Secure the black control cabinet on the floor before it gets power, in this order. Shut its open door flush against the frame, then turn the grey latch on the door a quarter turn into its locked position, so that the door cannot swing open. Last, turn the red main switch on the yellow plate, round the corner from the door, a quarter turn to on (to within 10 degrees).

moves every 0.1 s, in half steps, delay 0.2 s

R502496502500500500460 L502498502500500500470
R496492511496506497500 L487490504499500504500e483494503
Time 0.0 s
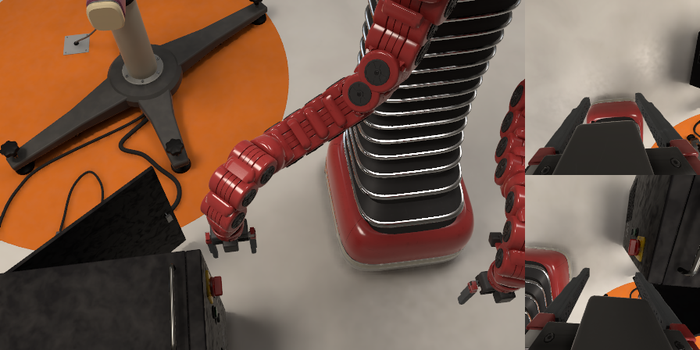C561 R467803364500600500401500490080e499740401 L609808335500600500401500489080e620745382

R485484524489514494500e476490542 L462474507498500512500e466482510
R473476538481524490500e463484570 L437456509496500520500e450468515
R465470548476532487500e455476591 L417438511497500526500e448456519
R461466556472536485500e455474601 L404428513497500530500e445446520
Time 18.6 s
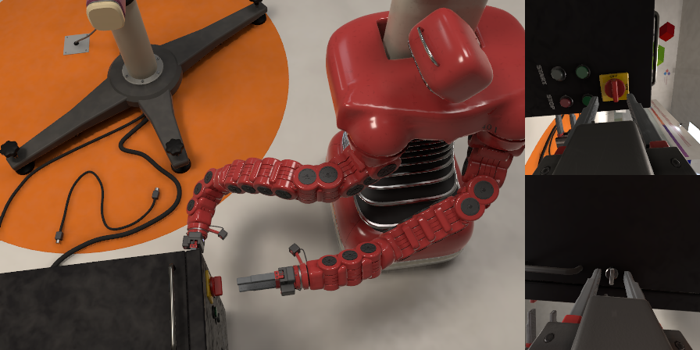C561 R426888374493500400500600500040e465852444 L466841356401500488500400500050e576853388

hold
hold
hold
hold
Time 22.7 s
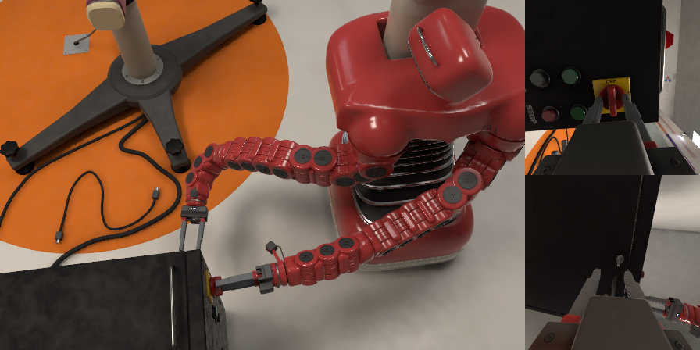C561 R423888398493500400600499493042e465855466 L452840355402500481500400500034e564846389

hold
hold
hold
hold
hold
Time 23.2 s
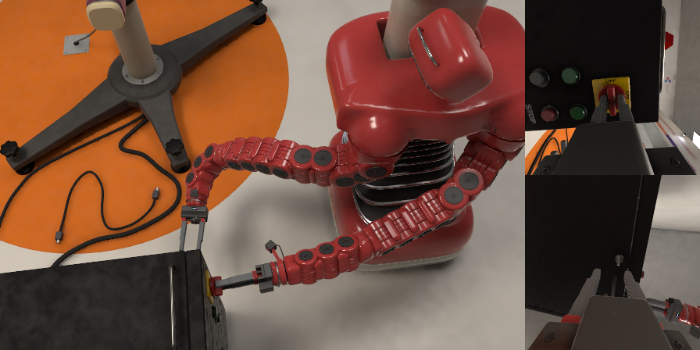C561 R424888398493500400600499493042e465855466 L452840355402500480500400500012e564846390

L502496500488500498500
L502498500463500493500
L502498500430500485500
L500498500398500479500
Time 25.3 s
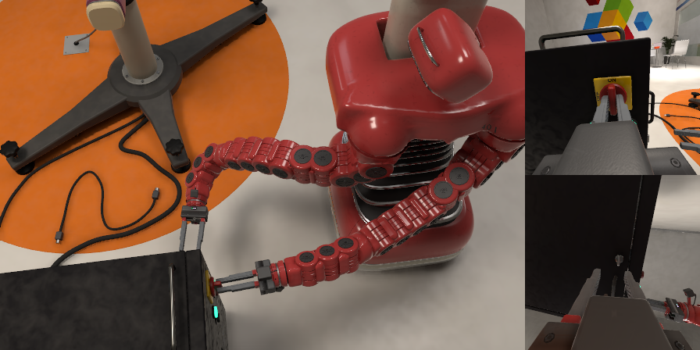C561 R424888398493499400600499493042e465855466 L452840355402499482482500598030e563850391

L558498507500506500500
L582498507500512500500
L597496512500518502500
L603498513500522502500
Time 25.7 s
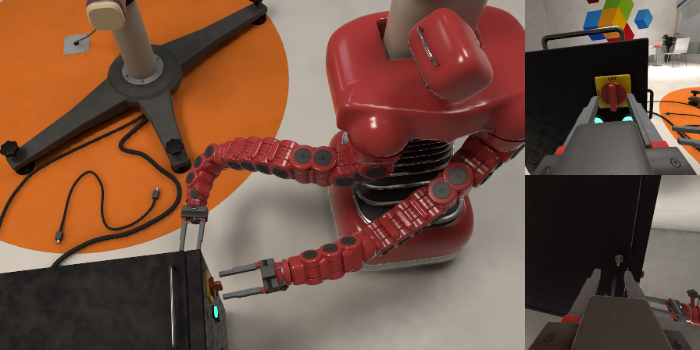C561 R424888398493499400600499493042e465855466 L458840356402501483483500598050e567856392

L591494513500522502500
L575496512500522502500
L547494509500518502500
hold
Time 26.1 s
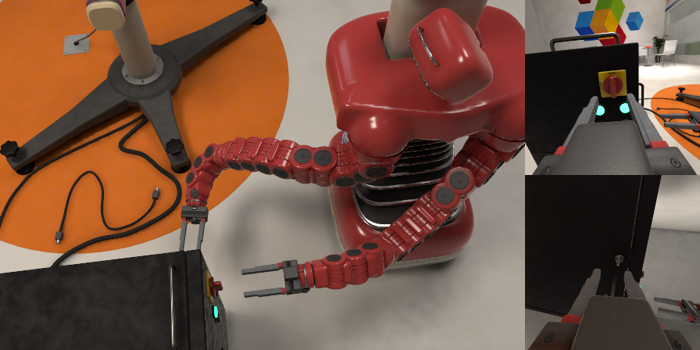C561 R424888398493499400600499493042e465855466 L472840357400501492492500600050e578863388

hold
hold
hold
hold
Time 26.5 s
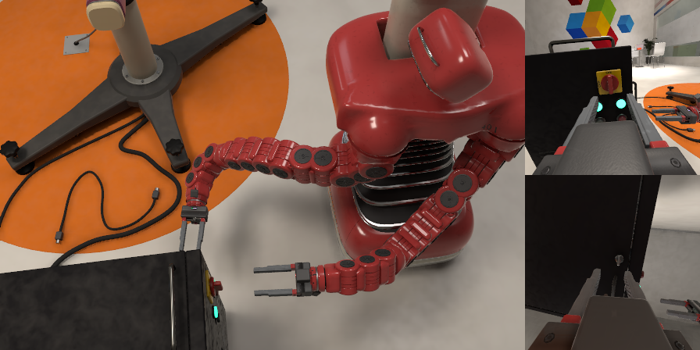C561 R424888398493499400600499493042e465855466 L477840358400500498498500600050e580863386

hold
L502496498
L500496498
hold
hold
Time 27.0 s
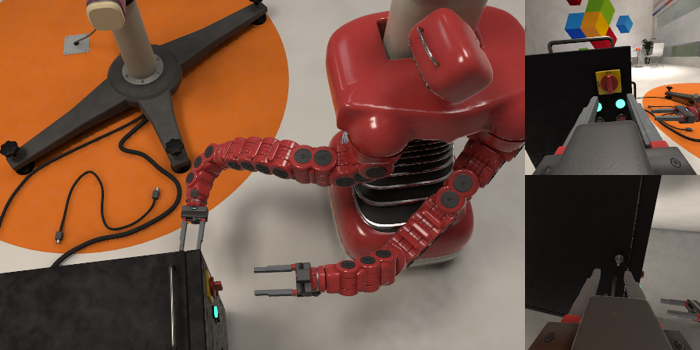C561 R424888398493500400600499493042e465855466 L477840358400500498498500600050e580863386

hold
hold
hold
hold
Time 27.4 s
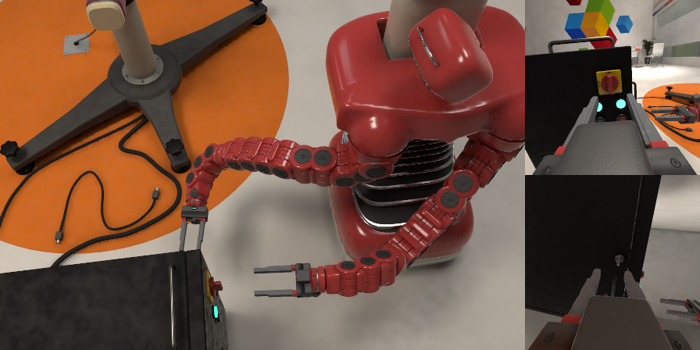C561 R424888398493500400600499493042e465855466 L477839358400500498498500600050e580863385

hold
hold
hold
hold
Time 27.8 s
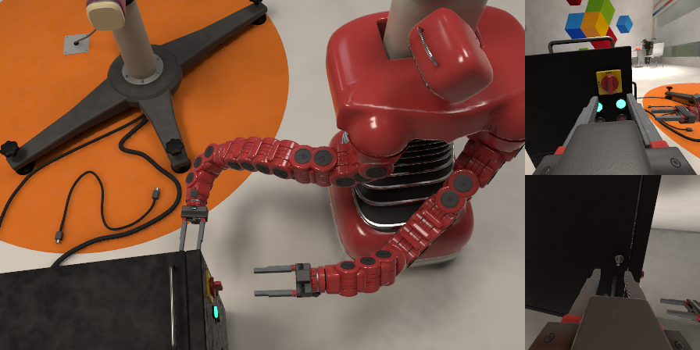C561 R424888398493500400600499493042e465855466 L477839358400500498498500600050e580863385

done
